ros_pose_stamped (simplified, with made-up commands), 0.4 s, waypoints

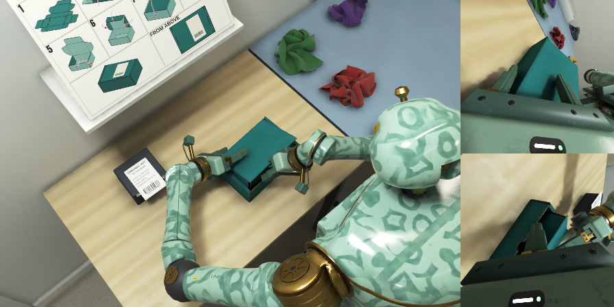R 379 43 94, 36 50 -79, 30 74 60, 0. L 506 59 81, 3 -91 -41, -71 -31 63, 77. Base. Camera 27 419 1253, 37 -27 -89, -63 -78 -3
right_pose: {position: {x: 0.3790, y: 0.0434, z: 0.0938}, orientation: {x: 0.206, y: 0.924, z: 0.297, w: 0.126}}
right_gripper: {position: 0.0000}
left_pose: {position: {x: 0.5063, y: 0.0588, z: 0.0815}, orientation: {x: 0.778, y: -0.317, z: 0.220, w: 0.495}}
left_gripper: {position: 0.0772}
base: {forward: 0.0000, left: 0.0000, turn_left: 0.000}

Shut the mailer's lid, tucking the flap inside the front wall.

right_pose: {position: {x: 0.3787, y: 0.0048, z: 0.1463}, orientation: {x: 0.242, y: 0.920, z: 0.286, w: 0.113}}
right_gripper: {position: 0.0003}
left_pose: {position: {x: 0.5033, y: 0.0638, z: 0.0678}, orientation: {x: 0.749, y: -0.389, z: 0.257, w: 0.471}}
left_gripper: {position: 0.0732}
base: {forward: -0.0001, left: 0.0000, turn_left: 0.001}
